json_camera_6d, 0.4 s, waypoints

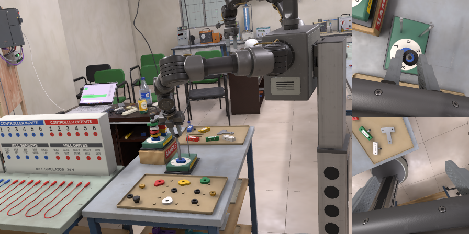R 326 -401 2201, 12 95 27, 45 -30 84, 110. L 3 76 1785, 24 73 64, 95 -2 -32, 24. Base. Camera 746, -12 -95 -27
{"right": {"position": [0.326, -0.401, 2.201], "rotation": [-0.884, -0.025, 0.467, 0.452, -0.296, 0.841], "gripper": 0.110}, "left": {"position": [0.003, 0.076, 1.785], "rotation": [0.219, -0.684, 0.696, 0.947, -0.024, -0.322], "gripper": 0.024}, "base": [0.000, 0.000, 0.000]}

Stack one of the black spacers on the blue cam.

{"right": {"position": [0.326, -0.401, 2.201], "rotation": [-0.884, -0.025, 0.467, 0.452, -0.297, 0.841], "gripper": 0.110}, "left": {"position": [0.011, 0.132, 1.801], "rotation": [0.219, -0.684, 0.696, 0.947, -0.024, -0.321], "gripper": 0.009}, "base": [0.000, 0.000, 0.000]}
